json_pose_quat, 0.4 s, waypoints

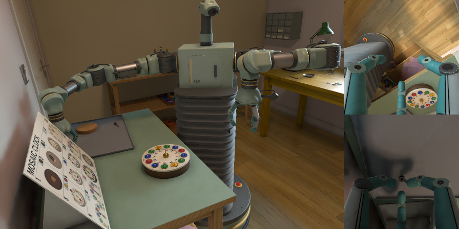R 509 -582 834, -1 1 -100, -1 100 1, 26, tips 0 -21 133, 18 11 132, -18 10 133. L 410 187 947, 0 0 -100, 90 44 0, 80, tips 0 48 147, 42 -24 147, -41 -24 146. Base. Camera 1308 112 1368, -89 -22 -39, -21 97 -6
{"right": {"position": [0.509, -0.582, 0.834], "rotation": [0.004, 0.005, -1.000, -0.004], "gripper": 0.026, "thumb": [0.000, -0.021, 0.133], "index": [0.018, 0.011, 0.132], "middle": [-0.018, 0.010, 0.133]}, "left": {"position": [0.410, 0.187, 0.947], "rotation": [0.000, -0.529, -0.849, 0.002], "gripper": 0.080, "thumb": [0.000, 0.048, 0.147], "index": [0.042, -0.024, 0.147], "middle": [-0.041, -0.024, 0.146]}, "base": [0.000, 0.000, 0.000]}

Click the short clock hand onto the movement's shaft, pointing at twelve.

{"right": {"position": [0.507, -0.581, 0.806], "rotation": [0.003, 0.004, -1.000, -0.003], "middle": [-0.017, 0.010, 0.133]}, "left": {"thumb": [0.000, 0.048, 0.146], "index": [0.041, -0.024, 0.147], "middle": [-0.041, -0.023, 0.146]}}
